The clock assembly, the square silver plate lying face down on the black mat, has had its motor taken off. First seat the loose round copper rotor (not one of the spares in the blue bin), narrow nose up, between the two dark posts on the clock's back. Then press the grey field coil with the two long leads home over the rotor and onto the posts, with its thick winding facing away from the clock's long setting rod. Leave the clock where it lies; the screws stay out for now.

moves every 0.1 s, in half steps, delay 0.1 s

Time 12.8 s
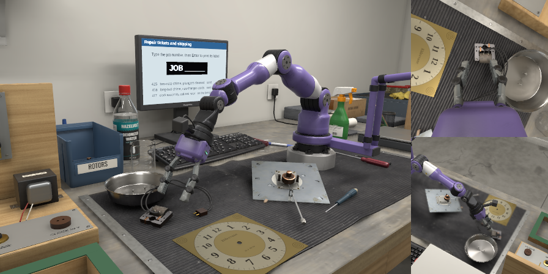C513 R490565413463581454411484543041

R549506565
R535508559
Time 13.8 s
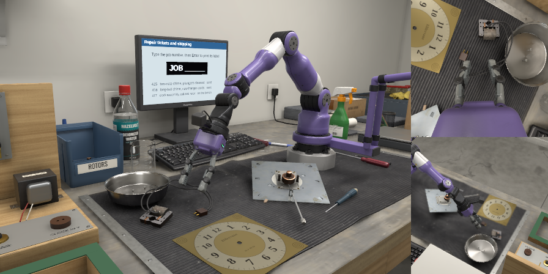C513 R497565422464581454412487545036

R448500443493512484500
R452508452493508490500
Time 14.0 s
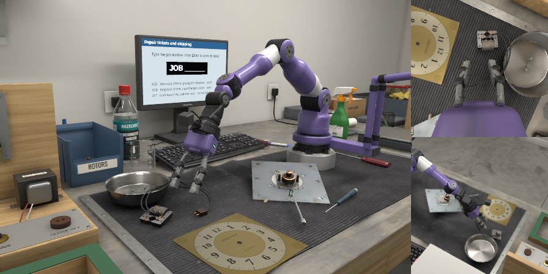C513 R492564416467582453413493549036

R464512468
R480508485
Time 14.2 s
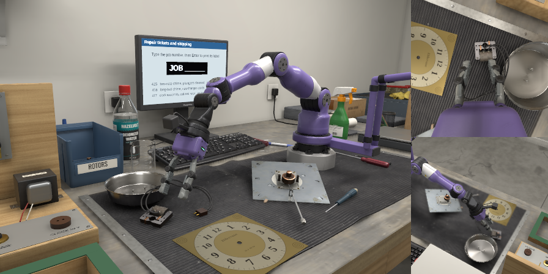C513 R487565411469582453414497551036

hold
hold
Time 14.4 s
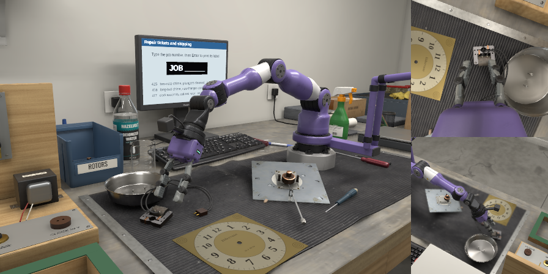C513 R486566410469582452414497551036

R497500499500500500500
R492506497502500499500
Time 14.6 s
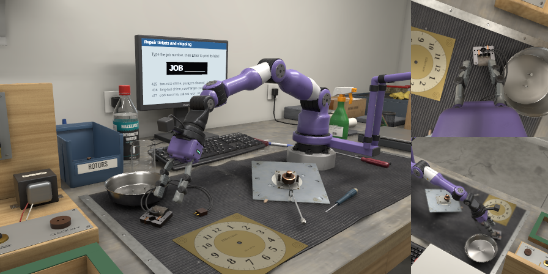C513 R485566410469582452414497551036

R486514498
R485514500
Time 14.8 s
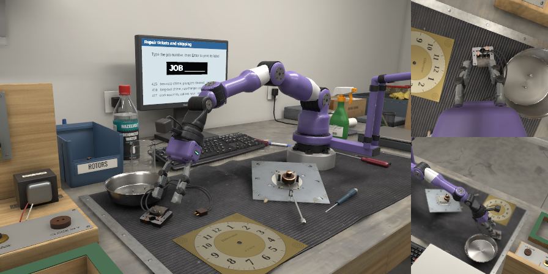C513 R484567410469583453414497551036

R487510499
R489510496
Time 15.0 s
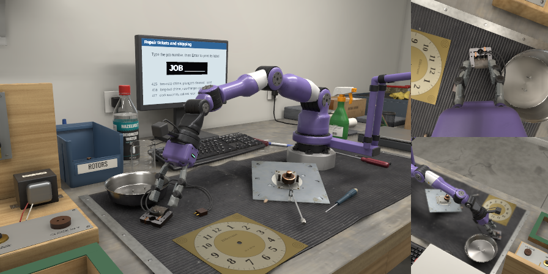C513 R483568410469583453414497551036

R493512494
R498512495
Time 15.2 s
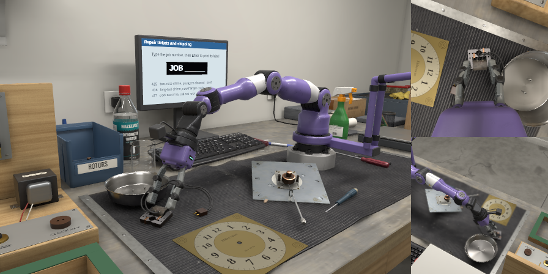C513 R482570409469583453414497551036

R498508495
hold
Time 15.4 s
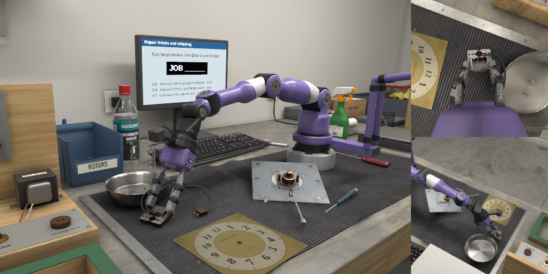C513 R482571409469583453414497551036

hold
R500500500
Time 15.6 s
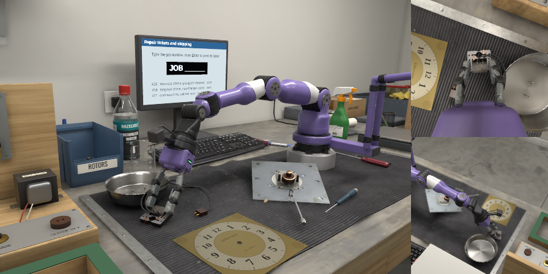C513 R481571408469583453414497551036

hold
R500500500500500500489
hold
R500502500
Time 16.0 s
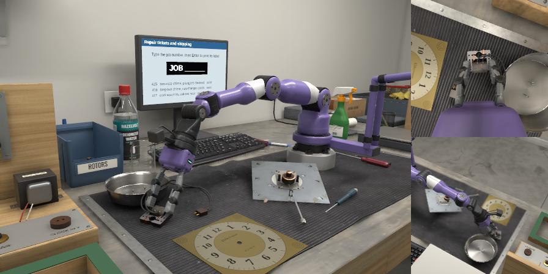C513 R481571408469583453414497551036

hold
hold
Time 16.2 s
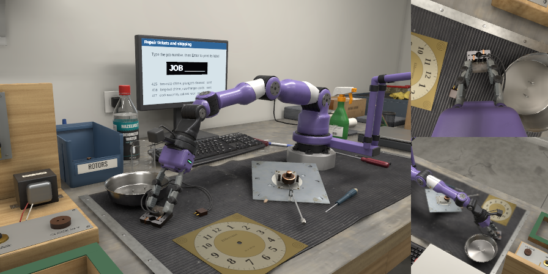C513 R481571408469583453414497551030

hold
R500502500500500500492
hold
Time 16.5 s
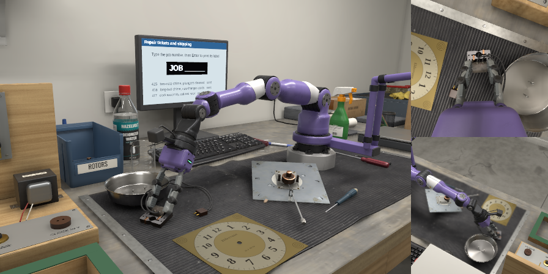C513 R481571408469583453414497551030

hold
R511498506
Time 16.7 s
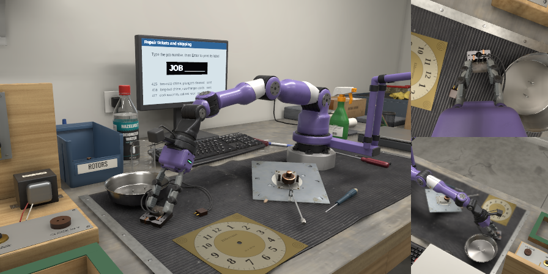C513 R481571408469583453414497551030

R525494517
R536492532
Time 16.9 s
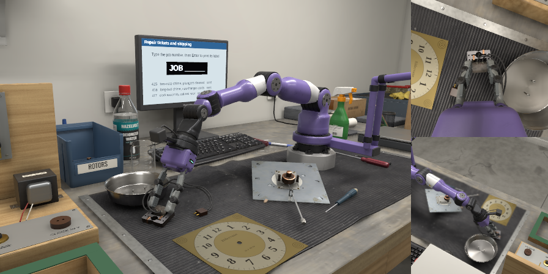C513 R483571409469582453414497551030

R543494542
R545498552
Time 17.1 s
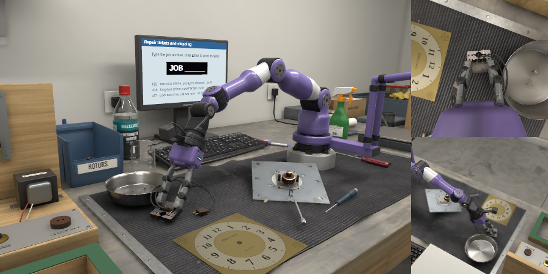C513 R487570413469582453414497551030

R542498558
R539500561
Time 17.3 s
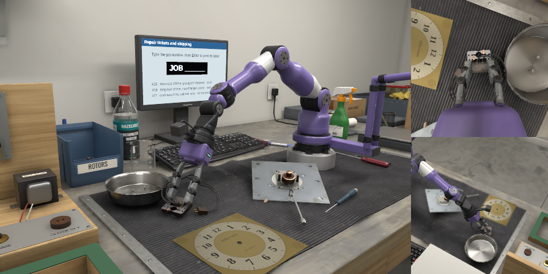C513 R492570419468582453414496551030

R537500562
R534502559
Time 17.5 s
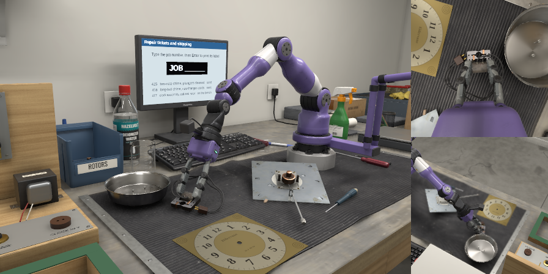C513 R496570426468582453414497551030

R529502555
R524504544
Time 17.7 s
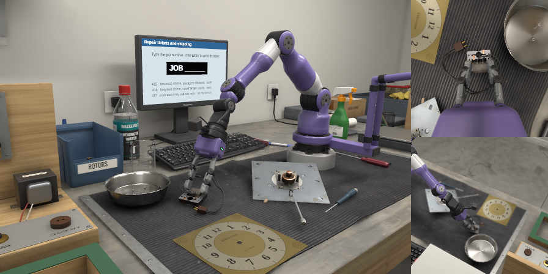C513 R500570433469582453414497551030

R517506532
R508504518
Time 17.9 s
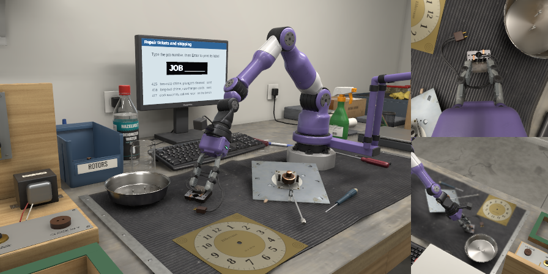C513 R503570437469582453414497551030

hold
hold
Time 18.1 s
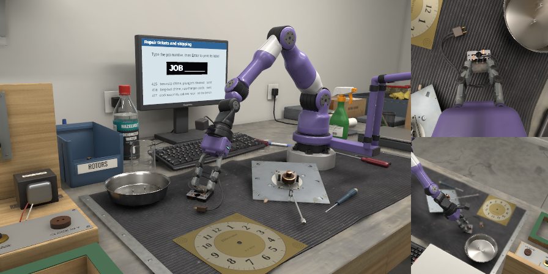C513 R503571439469583453414497551030

hold
R500500500500500500532
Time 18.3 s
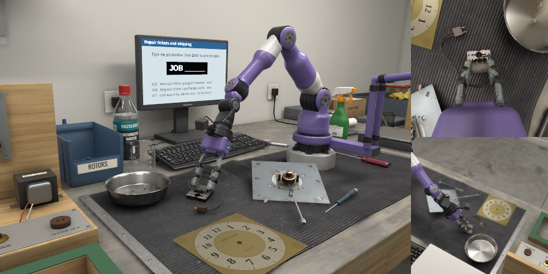C513 R503571439469583453414497551030

R500502500
hold
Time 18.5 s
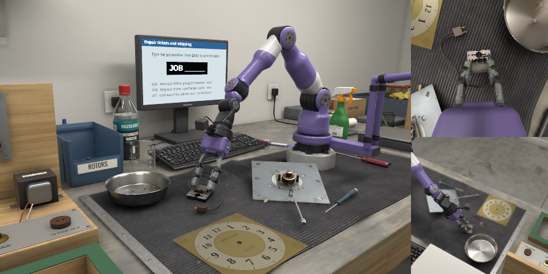C513 R503571439469583453414497551030

hold
hold
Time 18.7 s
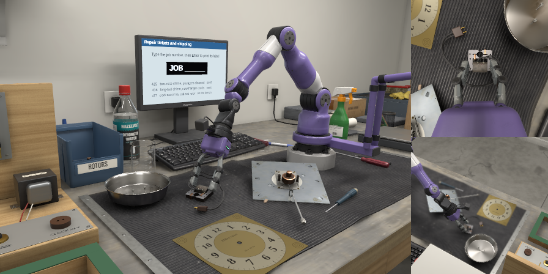C513 R503571439469583453414497551052

hold
hold
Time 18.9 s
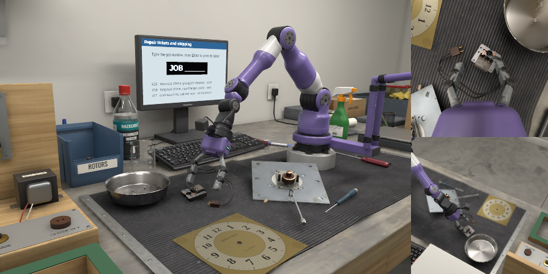C513 R503571439469583453414497551062

hold
R497498499508512490500
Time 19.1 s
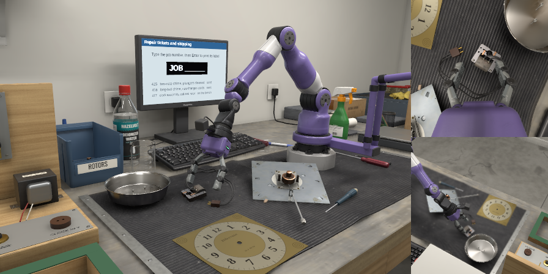C513 R503571439469583453414497551062

R497498497517526479500
R496500495524538471500
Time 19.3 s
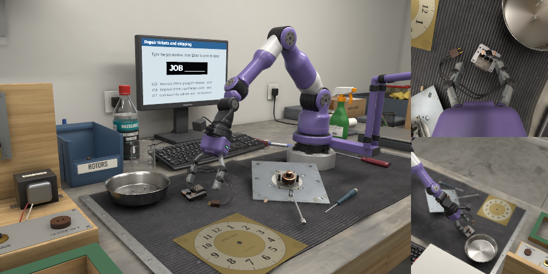C513 R503571438471586458417499556062

R494500496528546465500
R493500499530548464500
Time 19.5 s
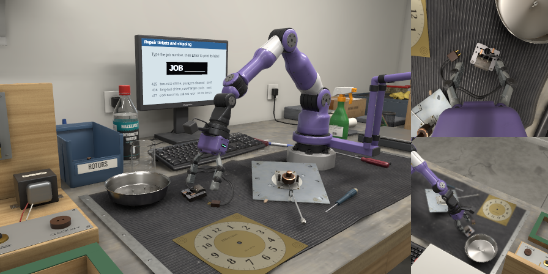C513 R502571438476593472427502568062

R493502499529546467500
R495504498524538471500
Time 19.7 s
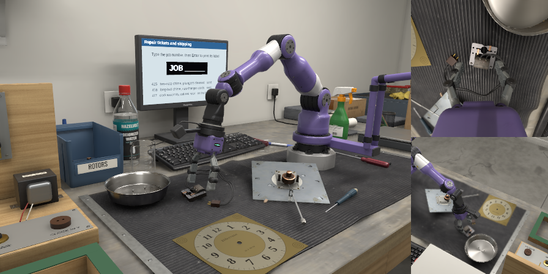C513 R502571438485598486441503581062

R496504500517528479500
R496502502508516490500
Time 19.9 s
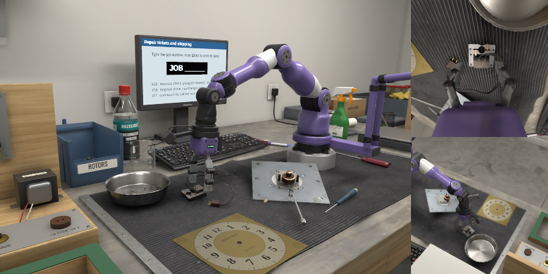C513 R501571438494600496453501588062

hold
R500500500500500500500
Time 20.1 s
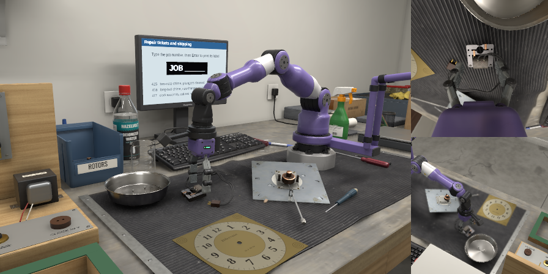C513 R501571438497600499457500590062

R500500500
hold
hold
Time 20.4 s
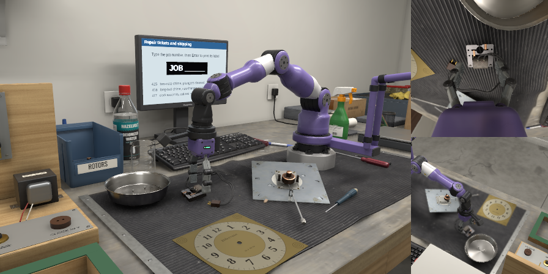C513 R501571438497600499457500590062

R498506501500502500500
R496512500
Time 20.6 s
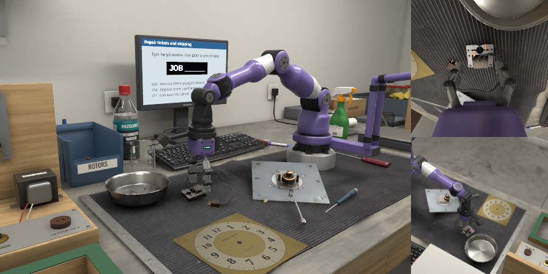C513 R501572438497600498457500590062

R496514500
R498512501
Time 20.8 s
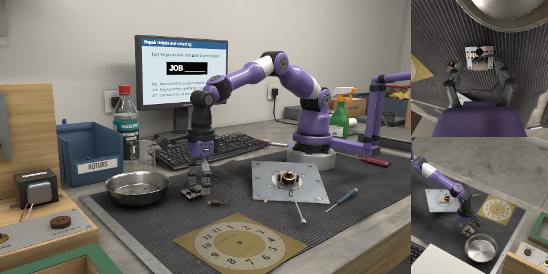C513 R500573438497600499458500591062

hold
hold
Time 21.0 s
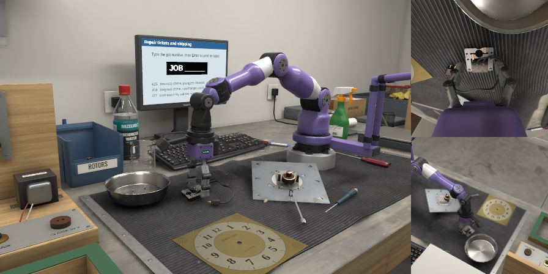C513 R500574438497600499458500591062

hold
hold
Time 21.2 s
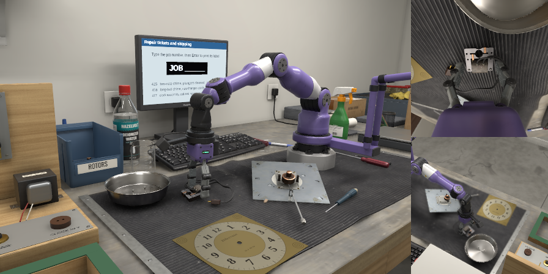C513 R500574438497600499458500591062

R500500500500500500460
R500500500500500500460
R500500500500500500460
hold
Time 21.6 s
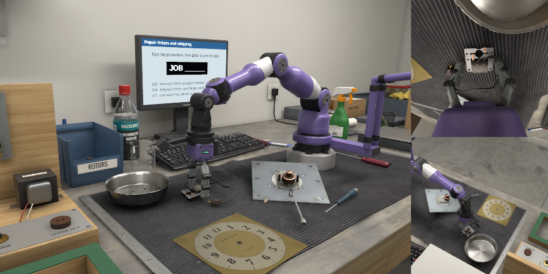C513 R500574438497600499458500591062

R500500500500500500460
R500500500500500500490
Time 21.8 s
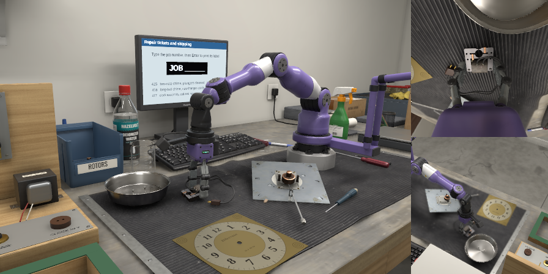C513 R500574438497600499458500591051

R500500500500500500490
R500500500500500500490
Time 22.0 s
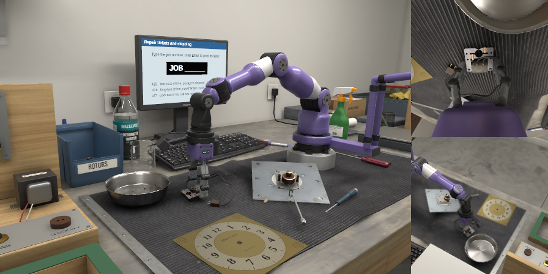C513 R500574438497600499458500591050

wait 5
R503480501
R503454501
R503432503
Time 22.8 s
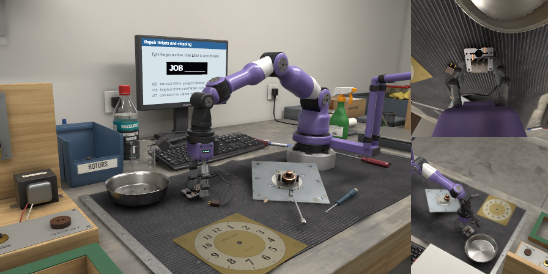C513 R500573438497600499458500591050

R506418504
R507412506
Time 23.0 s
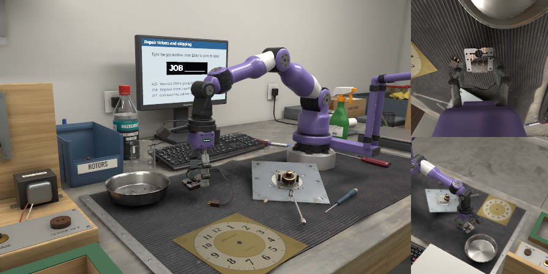C513 R501565438497600498458500591050

R511410506499494498500
R526416508500482500500
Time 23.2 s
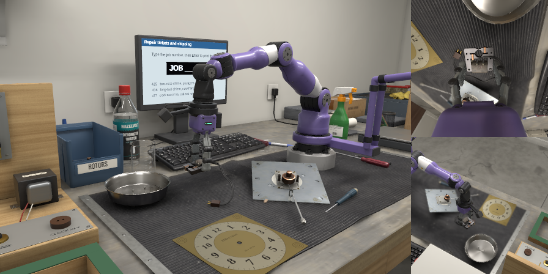C513 R502556439496600498458500591050

R544428511502468499500
R565452512502462499500
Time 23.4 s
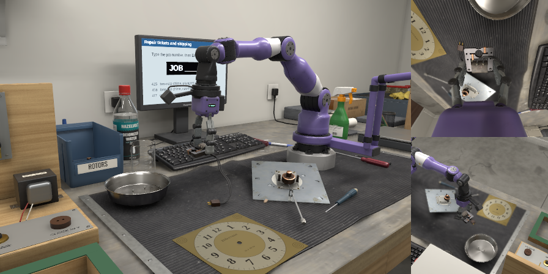C513 R504546440496600498452500588050

R578476513500460500500
R574492513500468500500
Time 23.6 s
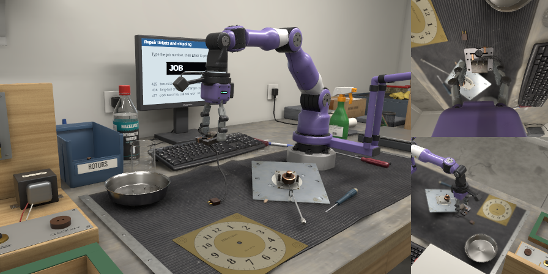C513 R511540441497600498440500580050

R561498509502478499500
R536500506
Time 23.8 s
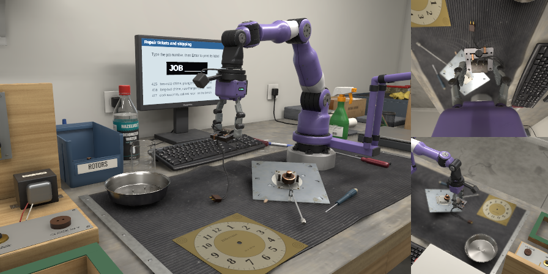C513 R519539442496600497431500572050

hold
hold
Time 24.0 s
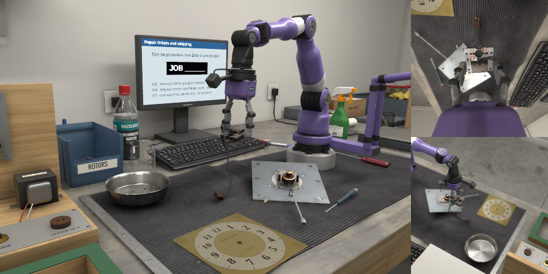C513 R523539443496600497428499569050

hold
R500500500500498500500
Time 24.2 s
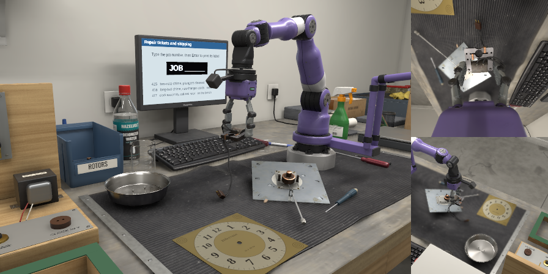C513 R523539443497600497428499569050

hold
hold
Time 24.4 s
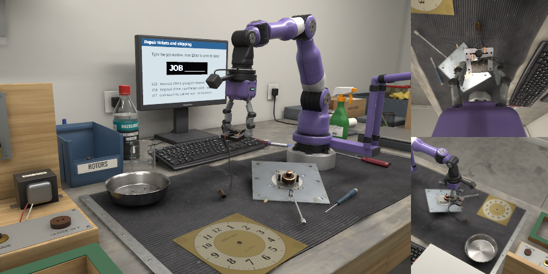C513 R523539443497600497427499568050

hold
hold
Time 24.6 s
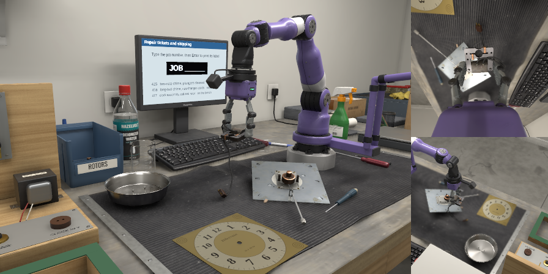C513 R523539443497600497427499568050

hold
hold
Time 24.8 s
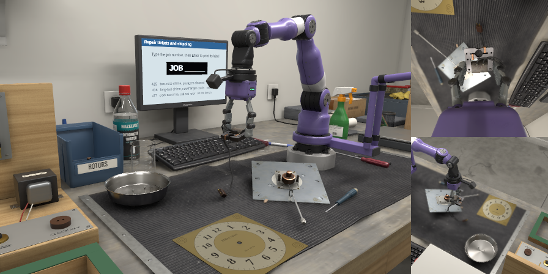C513 R523539443497600497427499568050

hold
hold
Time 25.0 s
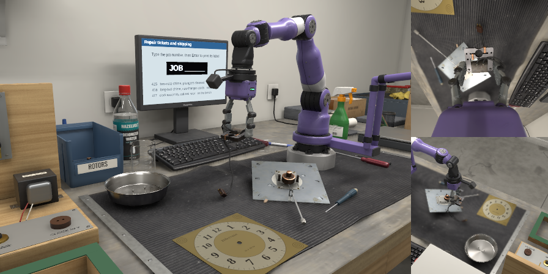C513 R523539443497600497427499568050

hold
hold
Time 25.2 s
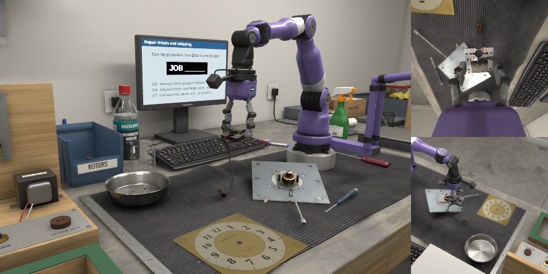C513 R523539443497600497427499568050

hold
hold
